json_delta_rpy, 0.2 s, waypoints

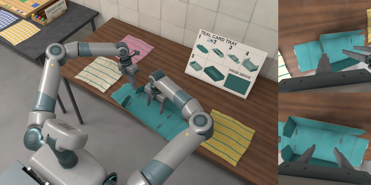R 624 -24 63, 0 6 -100, -9 -99 -6, 80. L 661 145 100, -6 -30 -95, -12 -94 31, 0. Base. Camera -120 -497 1257, 51 39 -77, 58 -81 -4

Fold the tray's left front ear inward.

{"right": {"position": {"x": 9.1, "y": -38.0, "z": 26.9}, "rotation": {"roll": 5.3, "pitch": 1.0, "yaw": -1.6}, "grip": 0.35}, "left": {"position": {"x": -11.7, "y": -26.8, "z": 5.4}, "rotation": {"roll": 6.0, "pitch": -1.5, "yaw": -0.4}}, "base": {"forward": -0.2, "left": 0.0, "turn_left": 0.0}}
